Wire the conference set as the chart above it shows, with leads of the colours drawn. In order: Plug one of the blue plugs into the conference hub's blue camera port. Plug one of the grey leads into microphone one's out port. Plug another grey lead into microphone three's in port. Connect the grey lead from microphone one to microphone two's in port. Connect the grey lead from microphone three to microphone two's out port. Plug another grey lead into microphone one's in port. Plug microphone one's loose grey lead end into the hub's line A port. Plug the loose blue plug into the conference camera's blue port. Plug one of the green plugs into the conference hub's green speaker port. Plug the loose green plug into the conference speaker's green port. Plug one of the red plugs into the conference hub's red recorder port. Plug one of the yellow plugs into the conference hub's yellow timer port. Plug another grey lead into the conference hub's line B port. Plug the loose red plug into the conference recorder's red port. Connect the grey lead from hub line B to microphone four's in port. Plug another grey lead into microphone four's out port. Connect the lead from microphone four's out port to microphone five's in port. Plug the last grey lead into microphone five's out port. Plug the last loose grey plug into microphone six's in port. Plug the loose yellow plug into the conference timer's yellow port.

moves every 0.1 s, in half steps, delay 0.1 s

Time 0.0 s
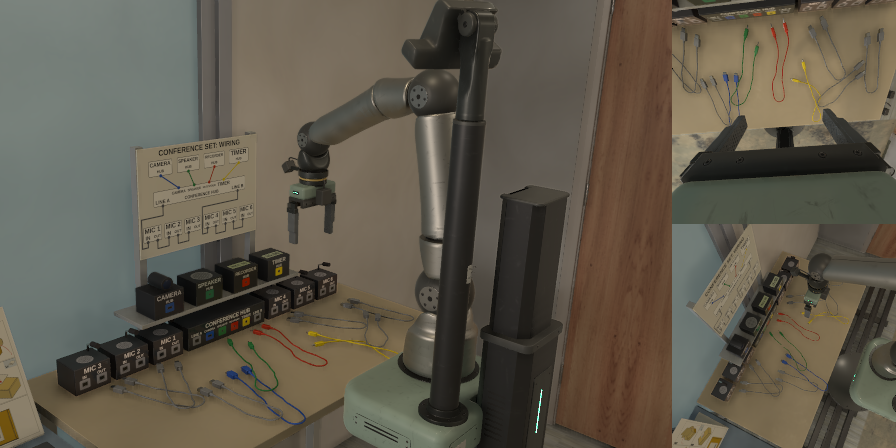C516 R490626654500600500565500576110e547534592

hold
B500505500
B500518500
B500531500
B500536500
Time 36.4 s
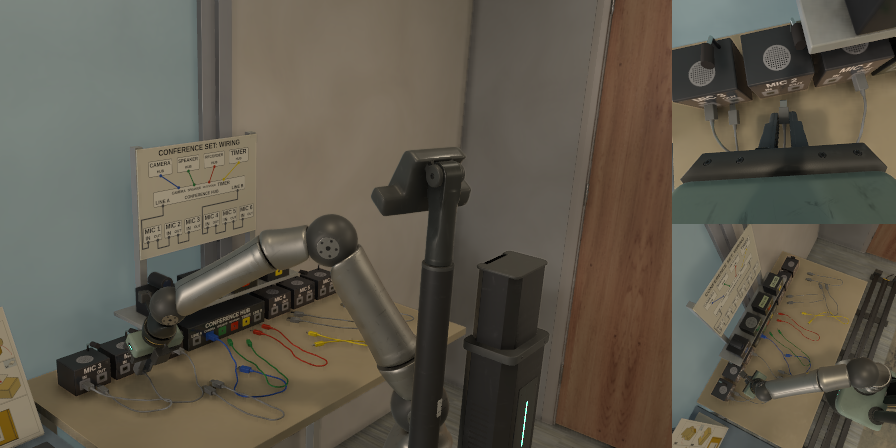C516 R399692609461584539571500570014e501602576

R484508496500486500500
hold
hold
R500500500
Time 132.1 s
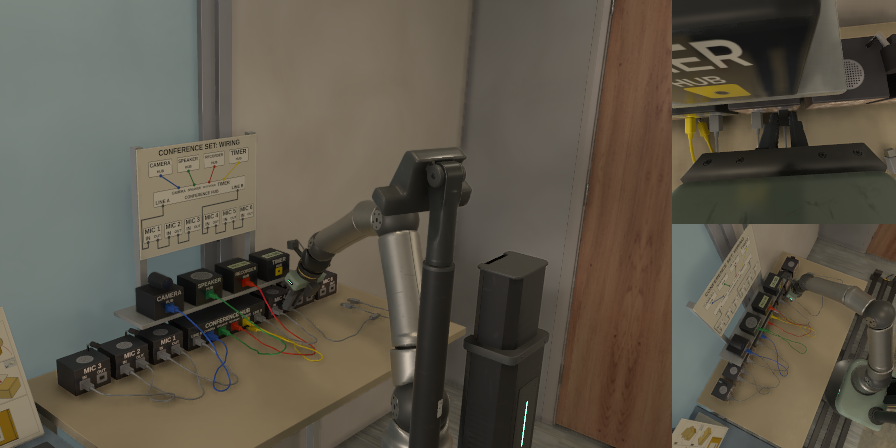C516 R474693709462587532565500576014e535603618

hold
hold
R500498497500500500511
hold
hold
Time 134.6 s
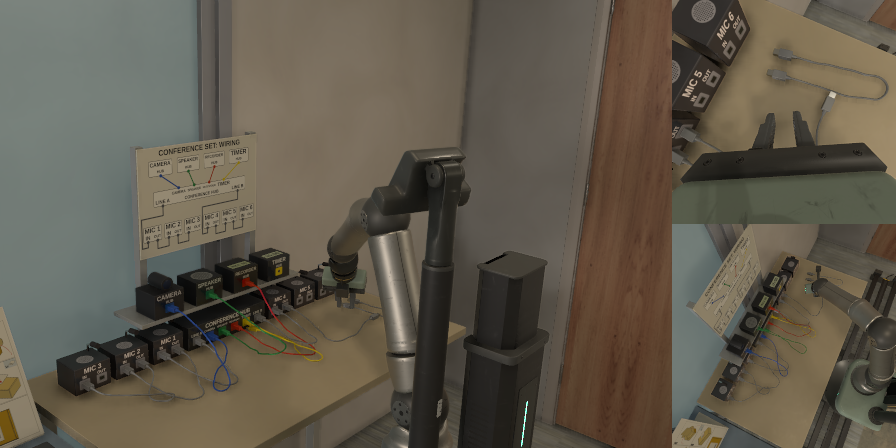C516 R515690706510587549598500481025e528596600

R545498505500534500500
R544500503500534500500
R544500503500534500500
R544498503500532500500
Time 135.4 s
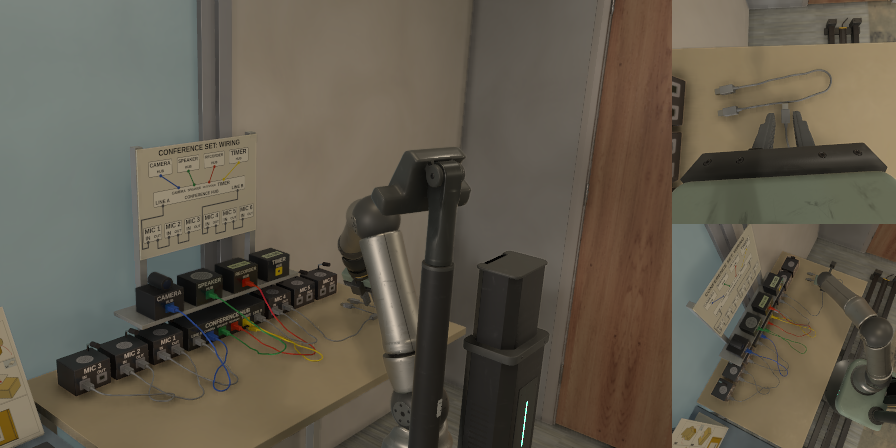C516 R533689707529587540581500441025e524598603

hold
R500518500501506499500
R500536500501512499500
R499538501499508499500
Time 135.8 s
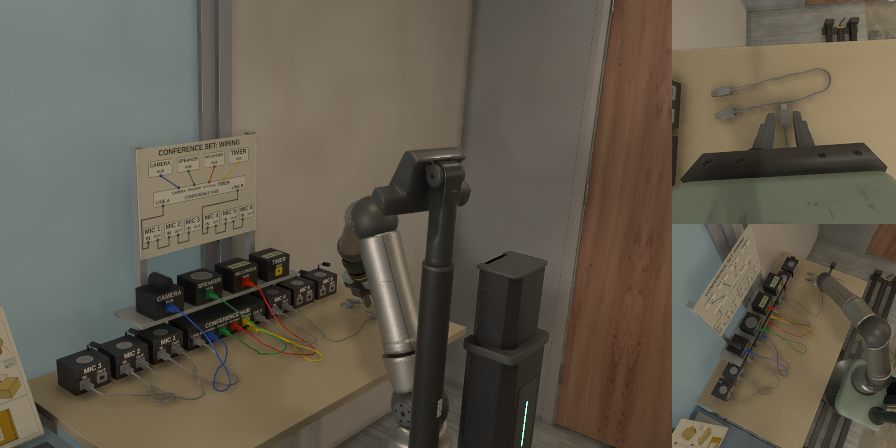C516 R533692707531586540579500438025e522599604

R501528501
R500516500
hold
R500500500
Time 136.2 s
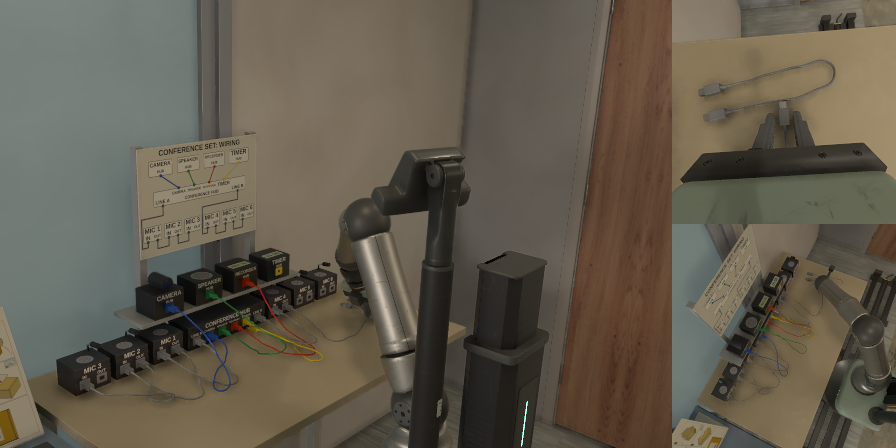C516 R533697707532587538577500437025e519601607

hold
R500500500500500500475
hold
hold
hold
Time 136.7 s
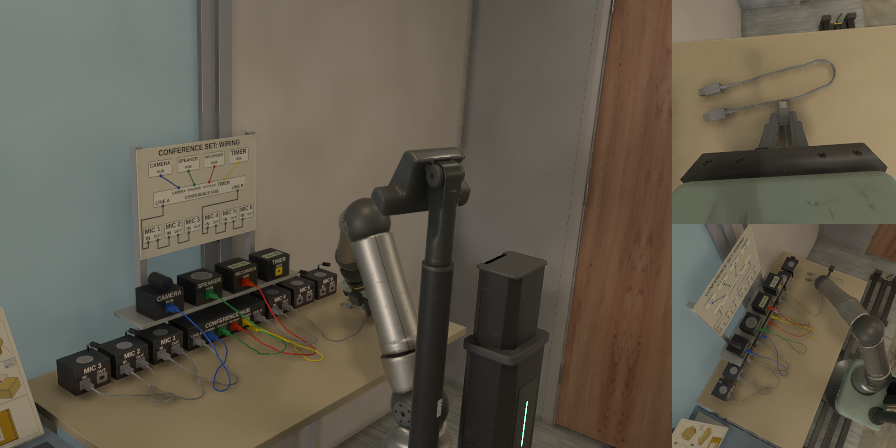C516 R533697707532587538577500437014e519601607

R500496500
R497482497500494500500
R491470497500484500500
R480474500500474500500
R472484504500468500500
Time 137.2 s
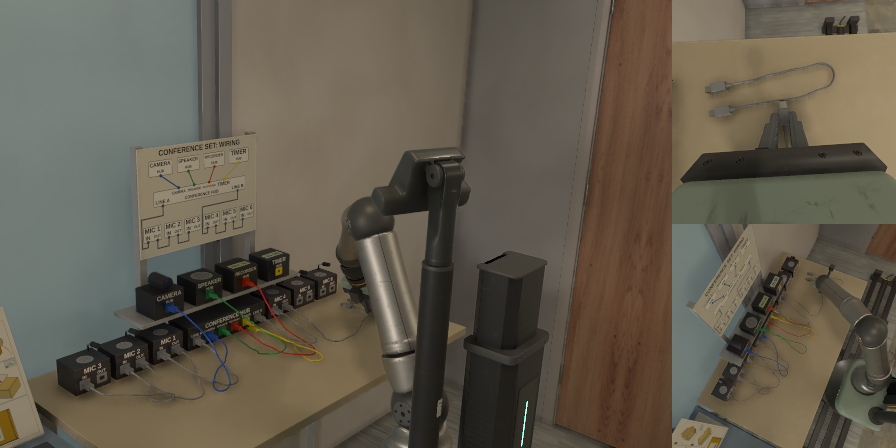C516 R532694707530587540581500441014e522599604

R465492505500464500500
R463496507501464501500
R463498507501464501500
R462500505500464500500
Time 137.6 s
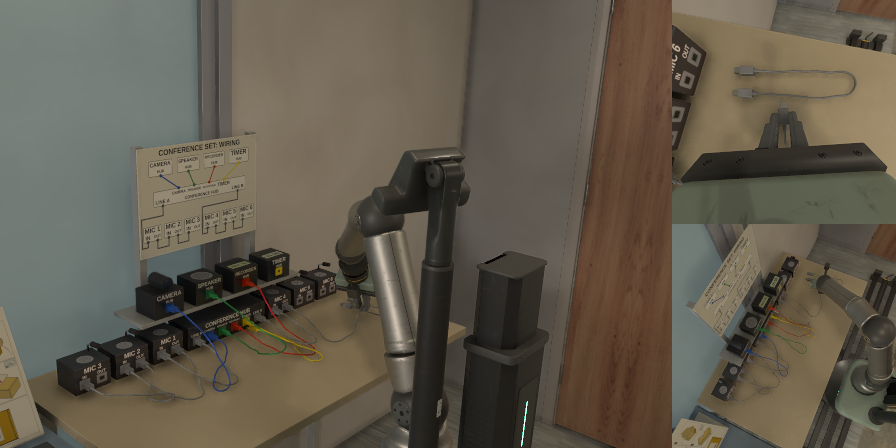C516 R525691708518586547593500464014e526597602

R462500505500464500500
R463500507500466500500
R463500507499466501500
R462500505499464501500
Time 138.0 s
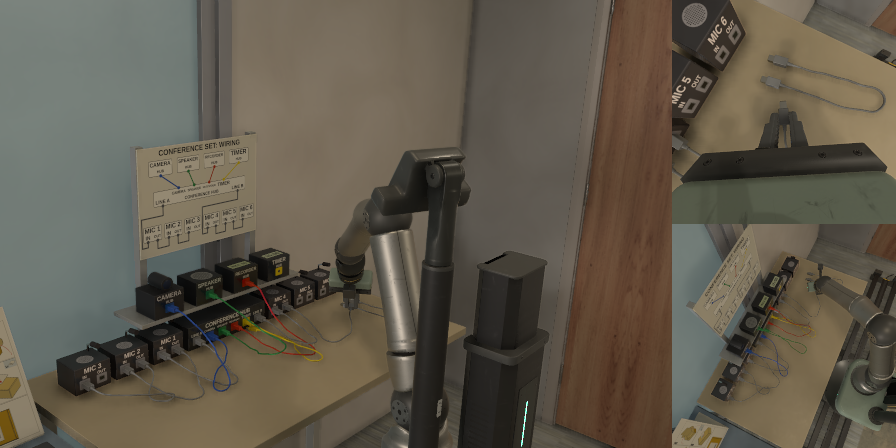C516 R516691710505586550600499491014e530597603

R463498504500464500500
R463500504500464500500
R462500505500464500500
R463500507501464501500
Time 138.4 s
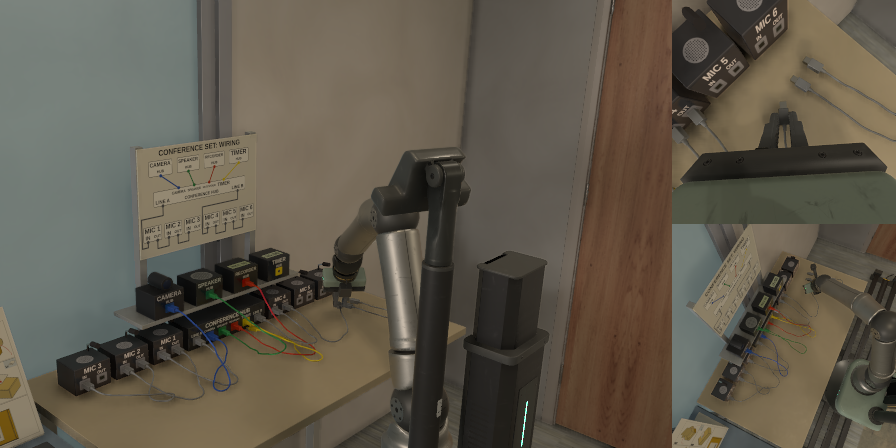C516 R508691711491587549598500518014e534597605

R463500504501464501500
R463500504500464500500
R462500505500464500500
R465502505500464500500
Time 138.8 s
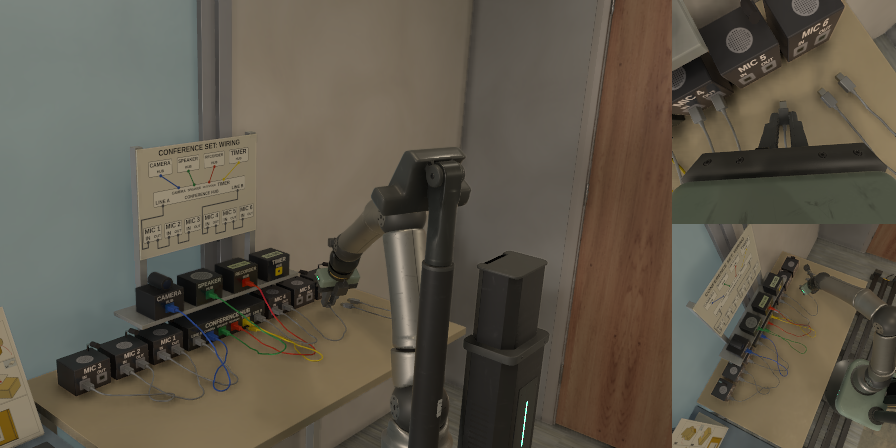C516 R500691712478586545589500545014e538598610

R465502508500464500500
R465504511500464500500
R466506515500468500500
R471508516500476500500
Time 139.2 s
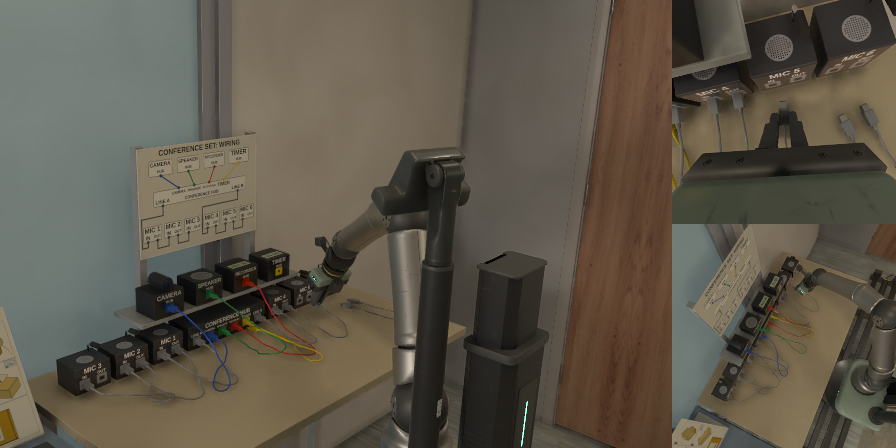C516 R492692714466587537574500568014e541601616

R482506510499486501500
hold
hold
hold
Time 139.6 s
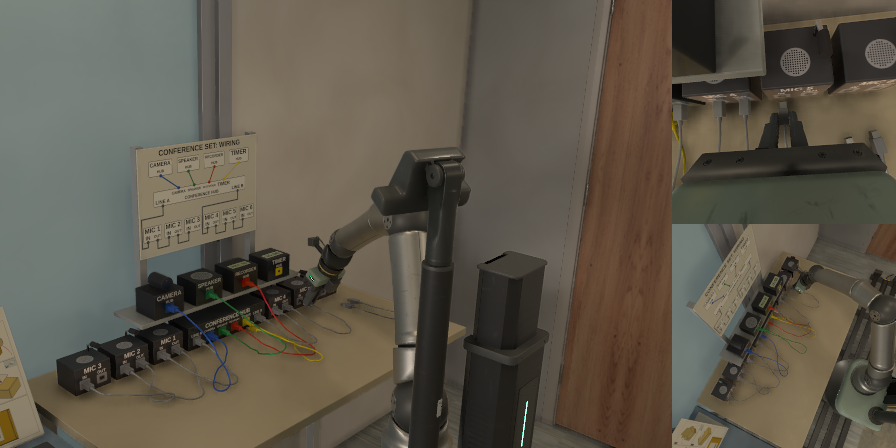C516 R488693716462587532565500576014e542604622

R496500502
R492500506
R490500507501500499500
R489500509
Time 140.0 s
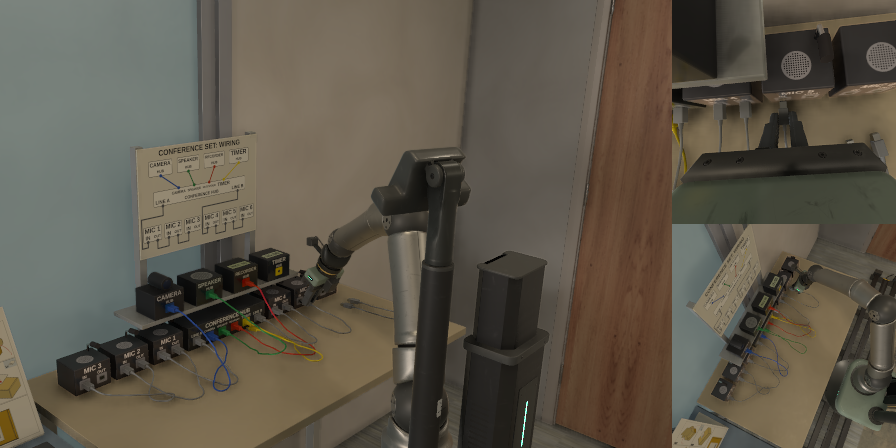C516 R486693717462587532565500576014e541604622

R488500510
R486502512501500501500
R481502515504502504500
R476502516504502507500
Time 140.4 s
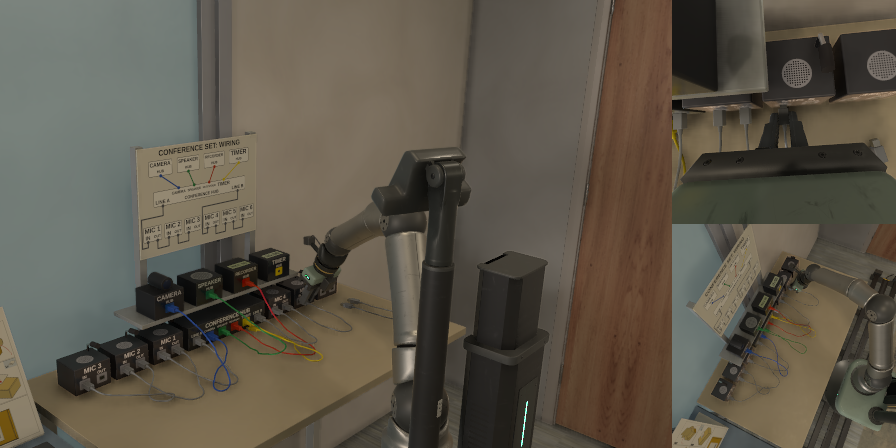C516 R485693719462587533565500576014e540605623

R471502519506500506500
R469502521507500507500
R474502516
hold
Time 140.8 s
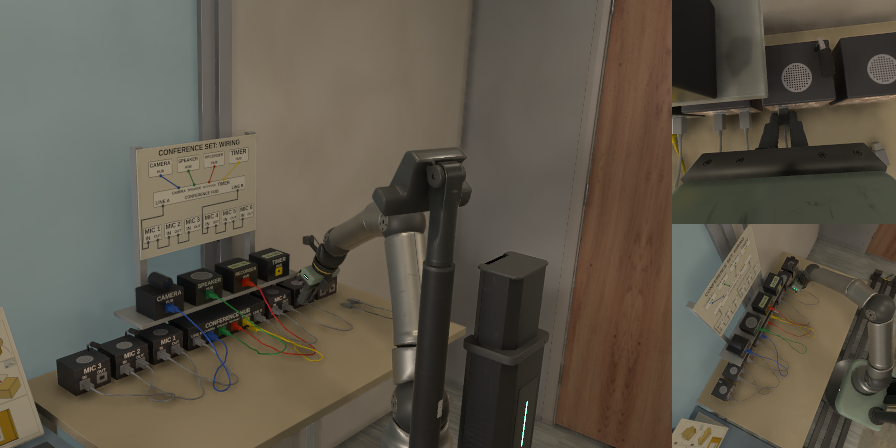C516 R484693719462586533566500575014e539606624

hold
R487500507503500503500
R500500500501500499500
R503500497
hold
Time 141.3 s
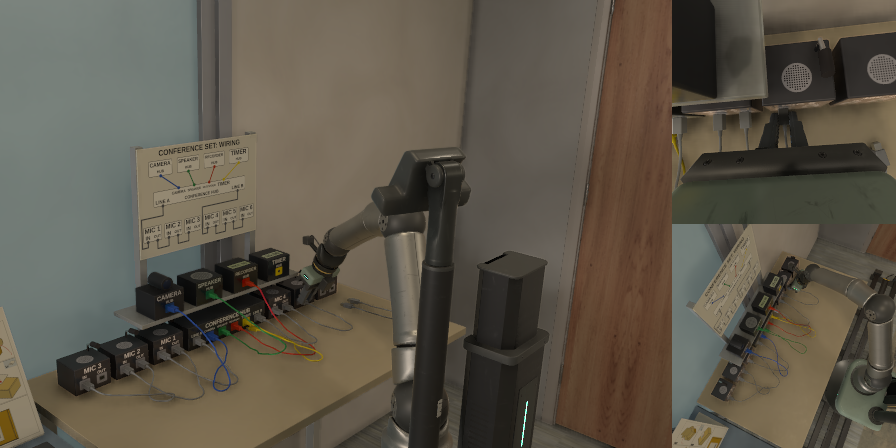C516 R484693719462586533566500575014e539606624

hold
R500500500500500500500
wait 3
R500500500500500500511
hold
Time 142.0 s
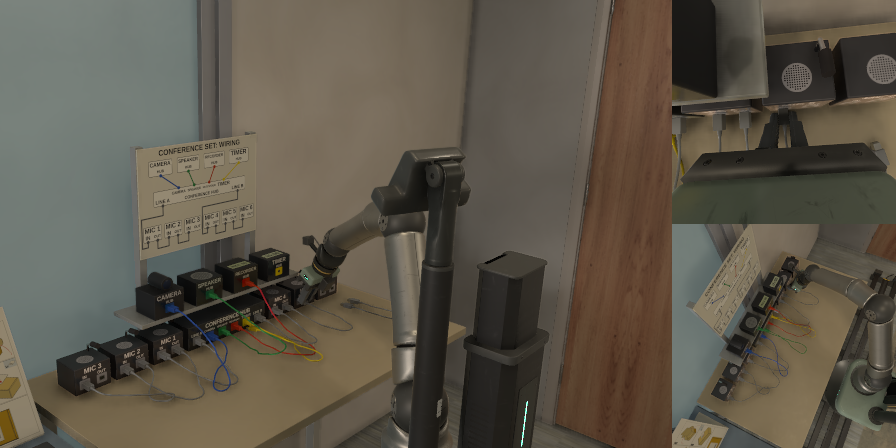C516 R484693719462586534566499575014e539606624

hold
hold
R508496494499498499500
R529490484499496499500
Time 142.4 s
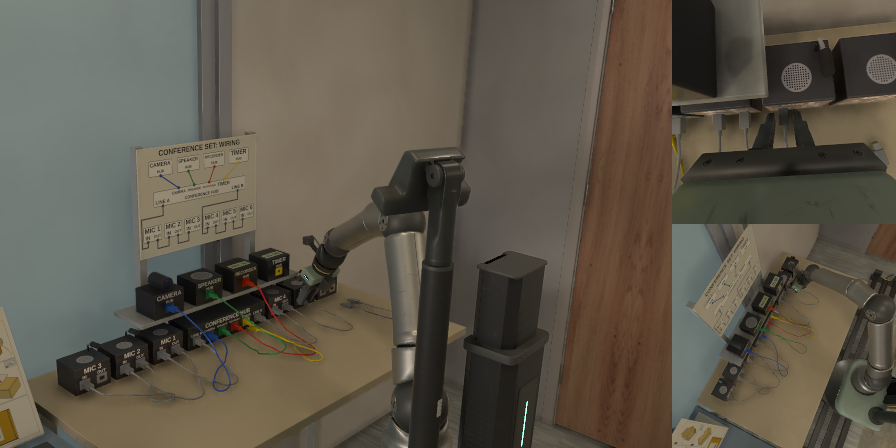C516 R484693719462586534566499576025e539606624

R553486482499494501500
R575488500499488501500
R587490519500484500500
R589494535500482500500
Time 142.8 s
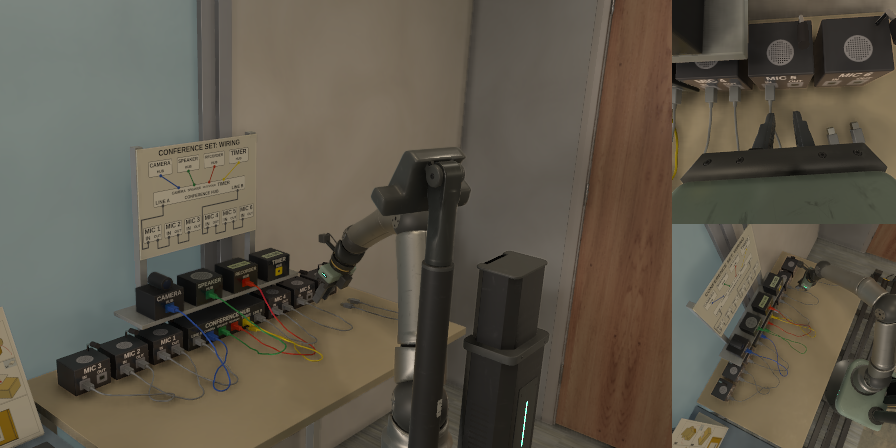C516 R498690718460586530560500580025e546603621

R583498538500484500500
R569500532500488500500
R549498521500492500500
R524500509
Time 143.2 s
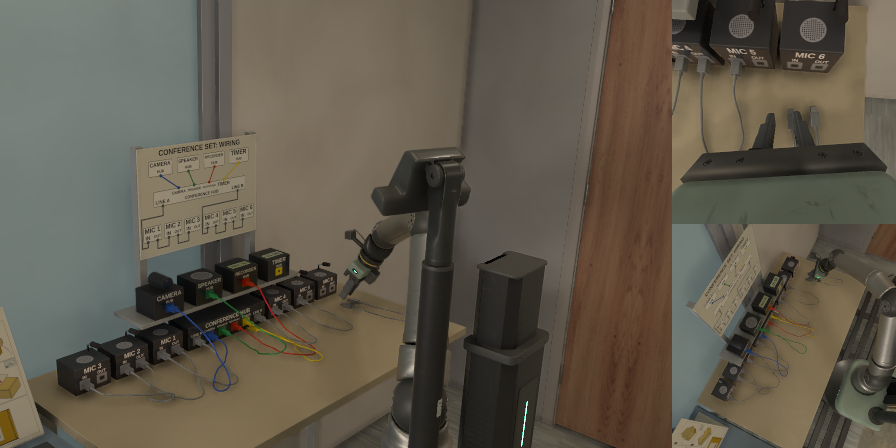C516 R514689725457586526551500586025e555607626

R506500503
hold
hold
R500518500
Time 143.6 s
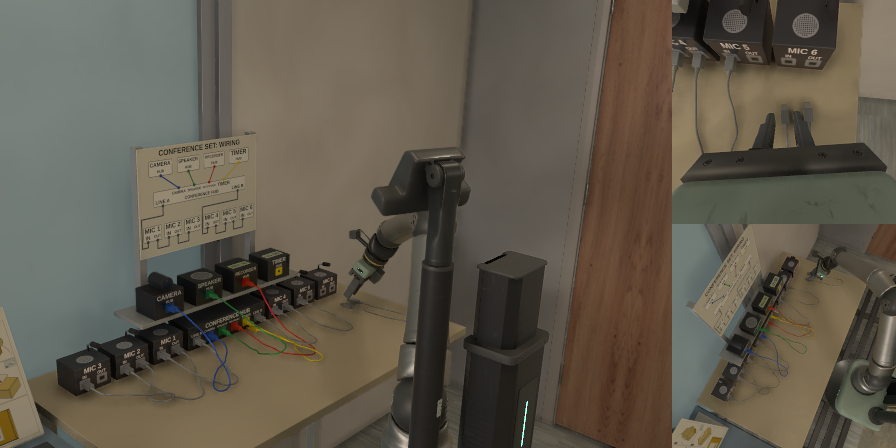C516 R516689725457586525550500586025e557608627

R500536500500498500500
R500540500
R500530500
R500516500
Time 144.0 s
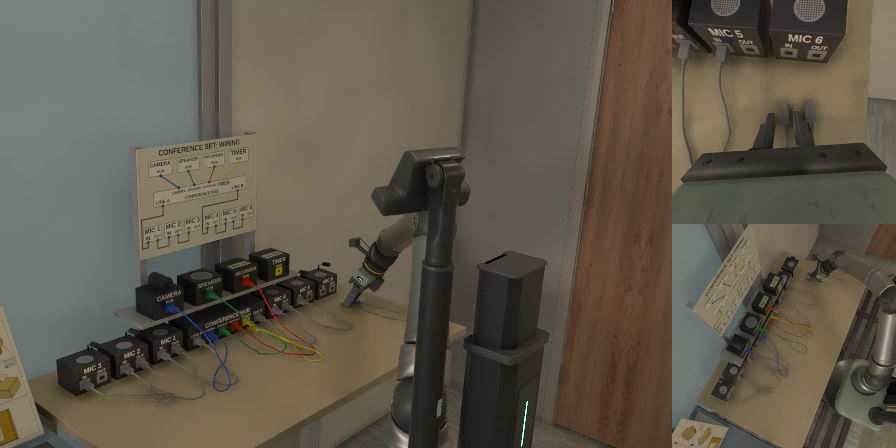C516 R516696725456586525550500587025e558609629

hold
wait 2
R500500500500500500475
hold
hold
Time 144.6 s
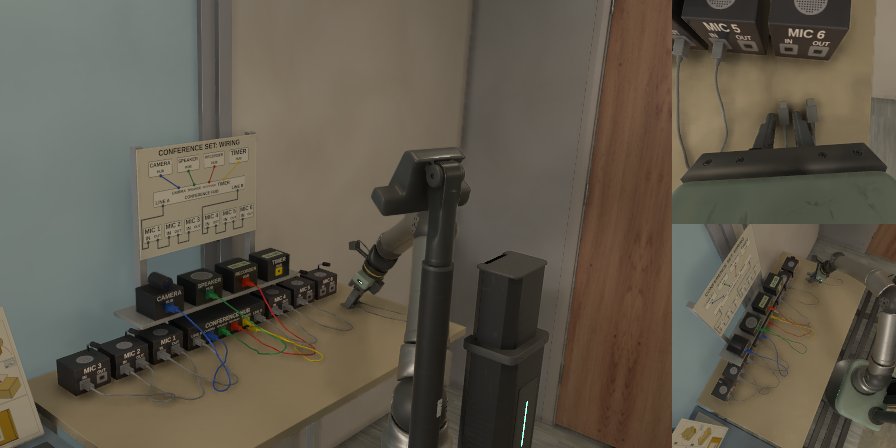C516 R516698725456586525550500587014e558610630

hold
R493490496500502500500
R481468488500508500500
R456464483500514500500
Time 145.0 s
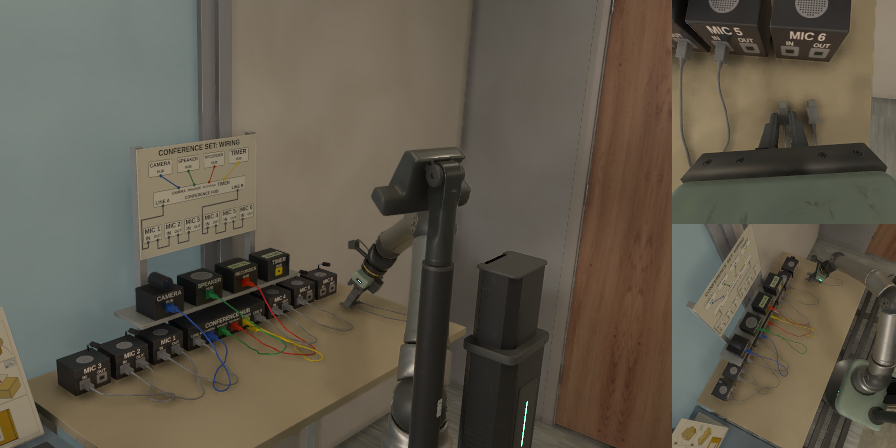C516 R515696725457586526551500586014e557609629

R423480482500520500500
R411498490500522500500
R422506506501518499500
R449510513500510500500
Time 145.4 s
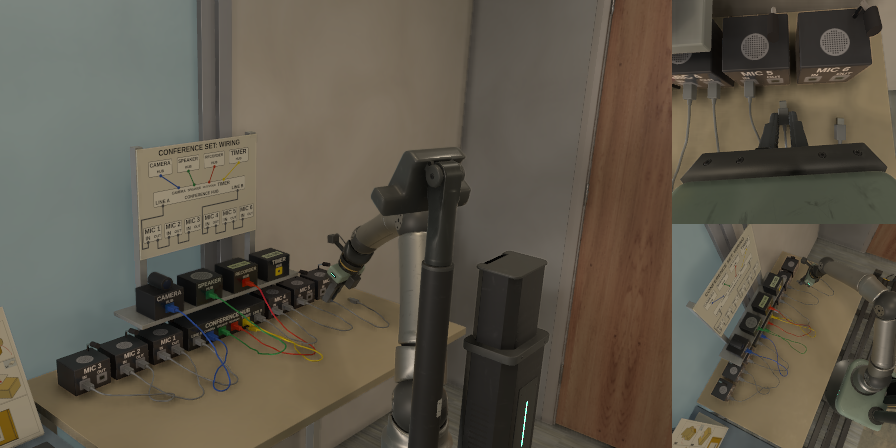C516 R499692722461586532563500578014e548606624

R478506506500504500500
hold
hold
hold
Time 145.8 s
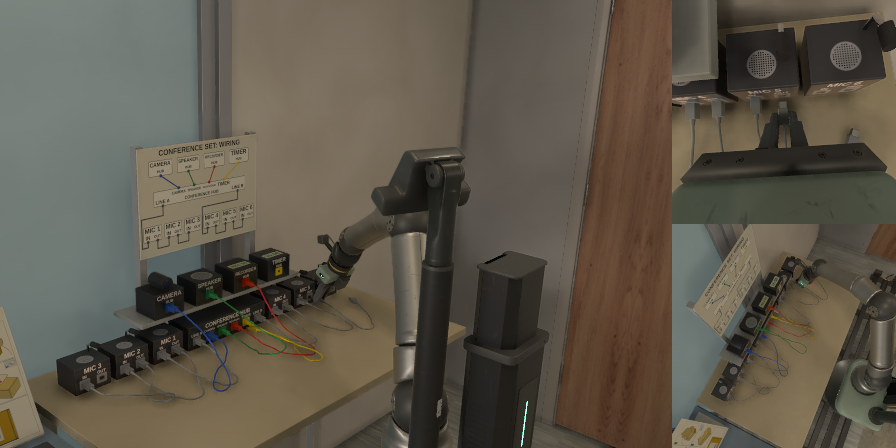C516 R494693724462587533565499576014e544607626

R496500504
R492500506
R490500507
R490498510
R488500510
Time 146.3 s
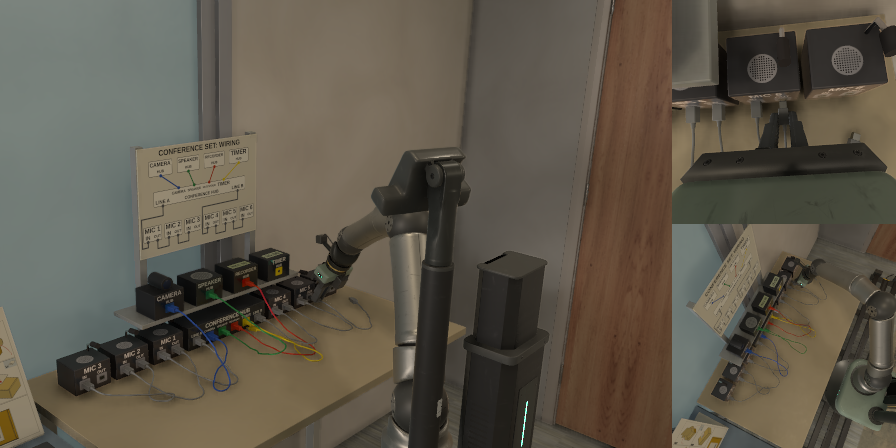C516 R493693725462587533565499576014e543607627

R486500512500500503500
R481500515503500506500
R475502518506500506500
R471502519507502507500
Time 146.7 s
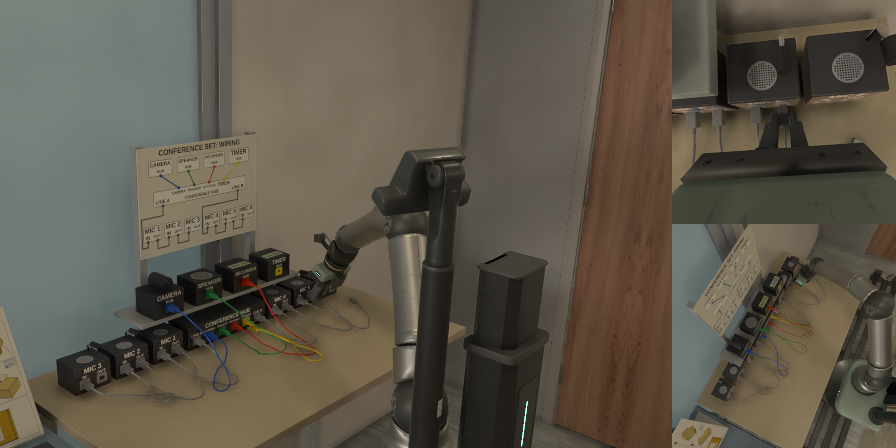C516 R491693726462587532565501576014e542609629

R471502519
R474502516506500506500
hold
hold
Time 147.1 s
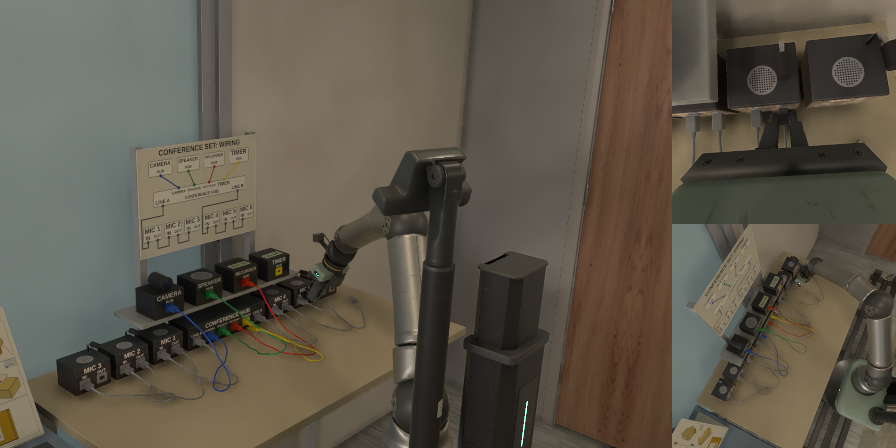C516 R491693727462586533565500576014e542609629

R475502515
R487500507503500503500
R500500500500500500500
R503500497
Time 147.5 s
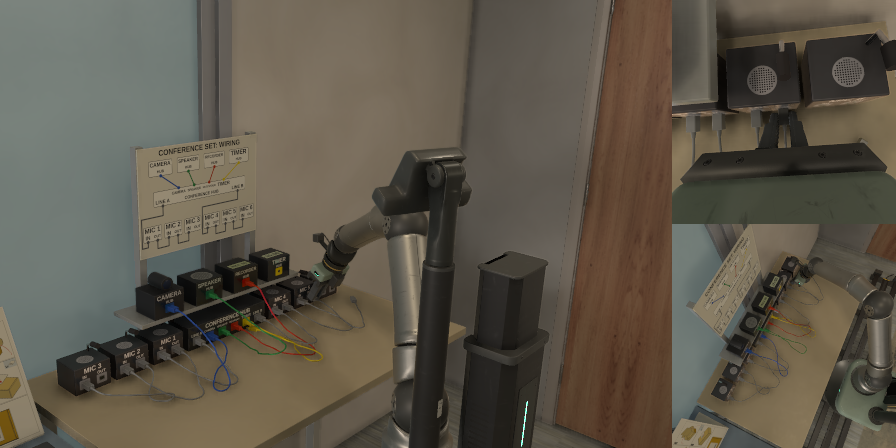C516 R491693727462587533565500576014e542609629

hold
hold
R500500500500500500500
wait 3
R500500500500500500512
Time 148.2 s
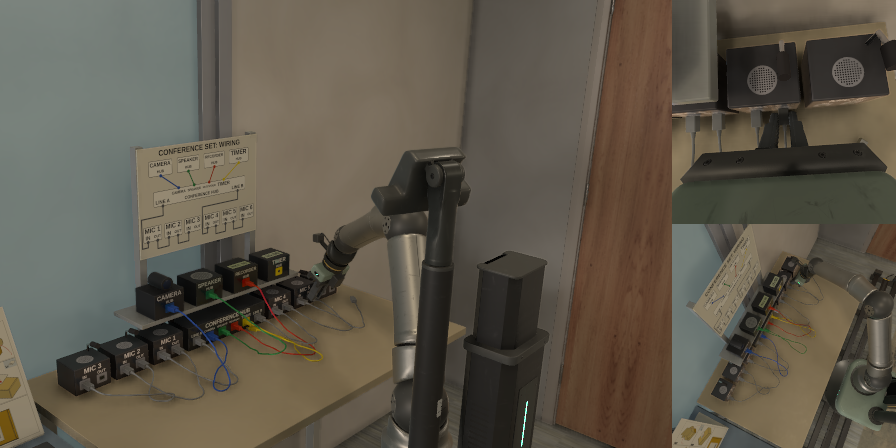C516 R491693727462586533565500576014e542609629

hold
hold
hold
R510496496500502500500
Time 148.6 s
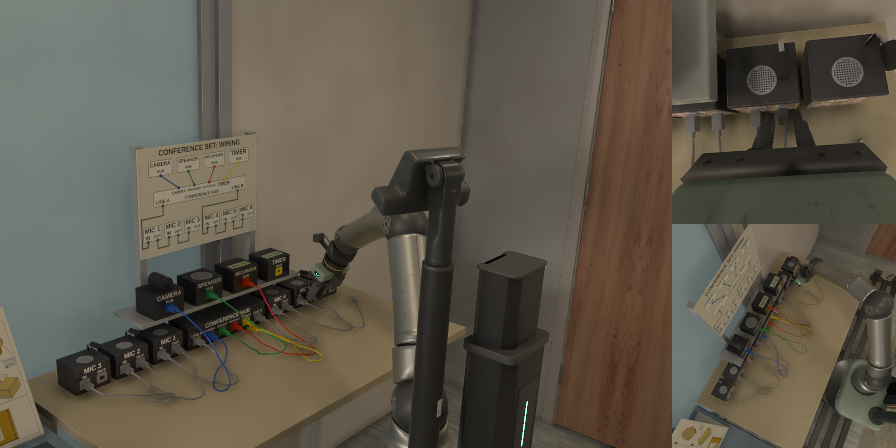C516 R491693727462586533565500576026e542609629

R532490484499508499500
R552484483499516499500
R567486503500526500500
R577492524500532500500
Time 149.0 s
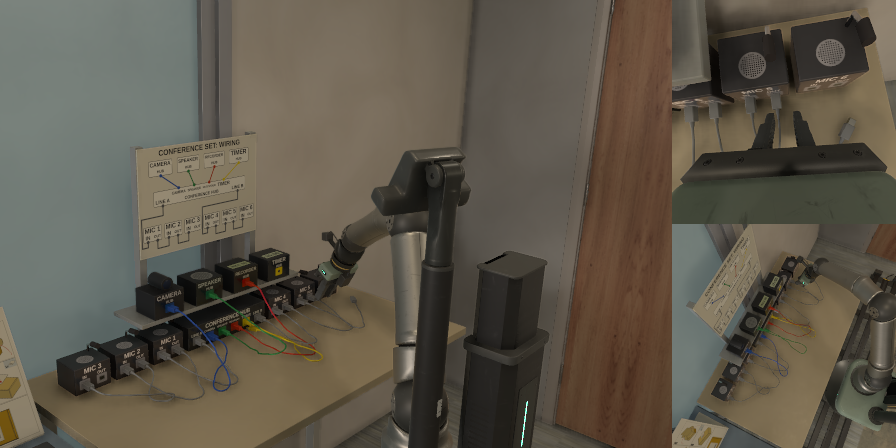C516 R499691725465587536572500569026e543606624

R576494536500534500500
R570494539500532500500
R562496537500526500500
R549498527500518500500
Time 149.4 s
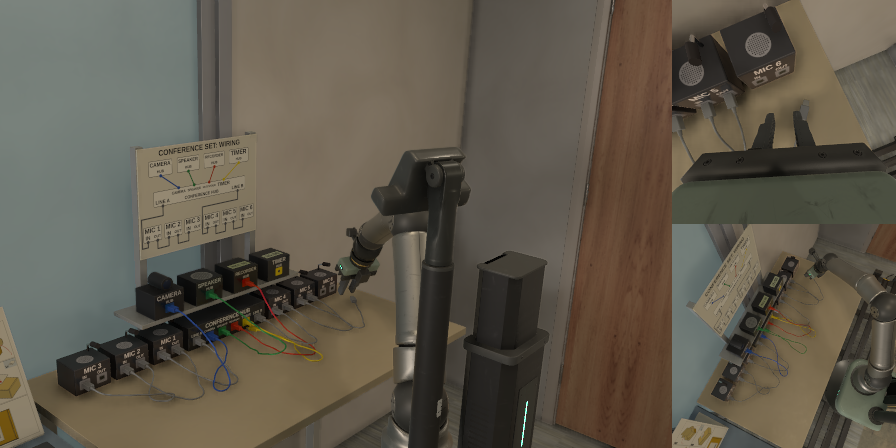C516 R515689732475586543587500550026e544605623

R524500515
R507500504
hold
hold
R497508503501516499500
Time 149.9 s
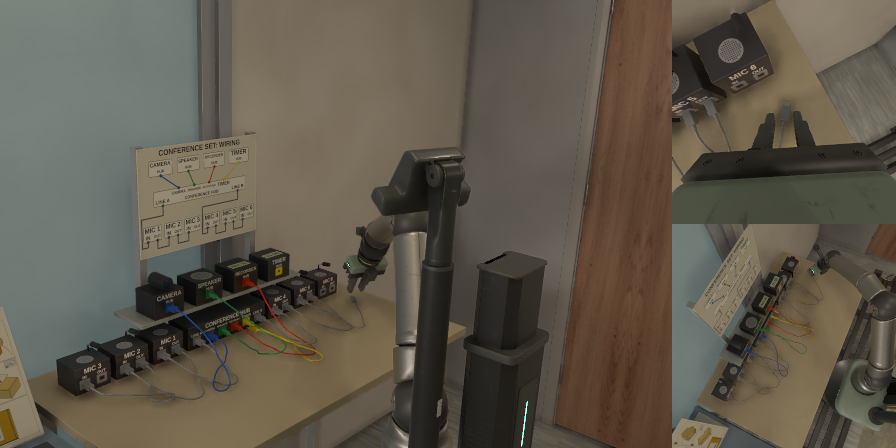C516 R520689735477586545589500545026e545606625

R497516506499530499500
R497520506499532499500
R502524507501528499500
R499528504500516500500
